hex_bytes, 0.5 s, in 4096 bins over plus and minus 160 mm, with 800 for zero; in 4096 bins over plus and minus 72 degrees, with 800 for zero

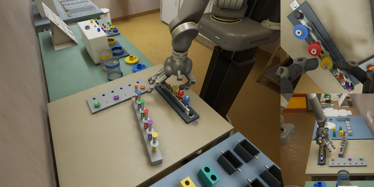R 141 519 552, 0 100 0, -99 0 15, 35, tips 0 -31 157, 30 115 165, 0 27 160, -30 111 168. Base. Camera 599, -3 70 71, 100 4 0

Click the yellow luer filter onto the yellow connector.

7FE7EE718800800800C4F8008008008008297D480080080080088A78C800800800
